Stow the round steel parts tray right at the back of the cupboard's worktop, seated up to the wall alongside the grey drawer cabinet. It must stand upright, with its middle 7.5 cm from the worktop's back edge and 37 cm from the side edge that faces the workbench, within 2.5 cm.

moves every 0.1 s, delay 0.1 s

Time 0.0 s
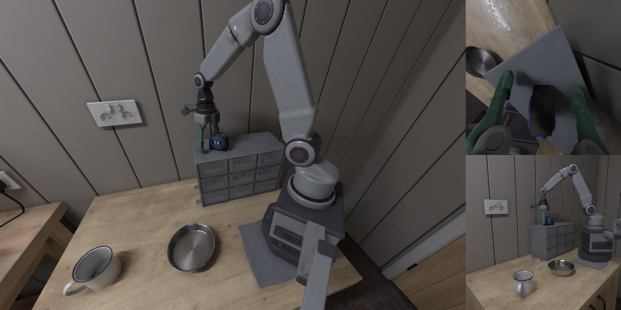C535 R481582379501600499549500587100

hold
R493492504
R482479510
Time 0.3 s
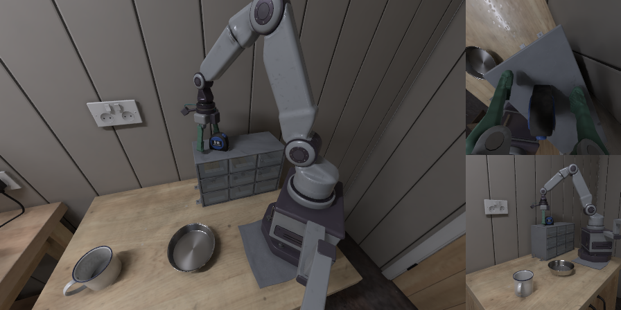C535 R479581380501600500549500587100

R474473505
R470474492
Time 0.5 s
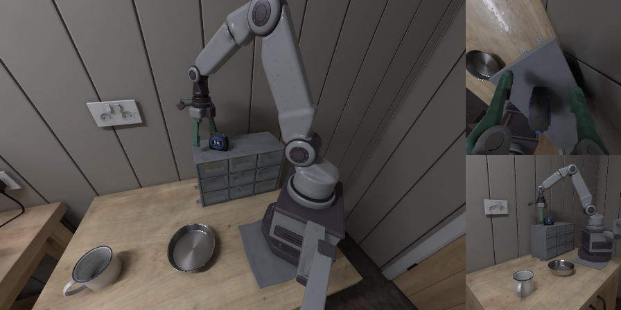C535 R474575382501600499549500587100

R472482476501500500500
R478492463502499500491
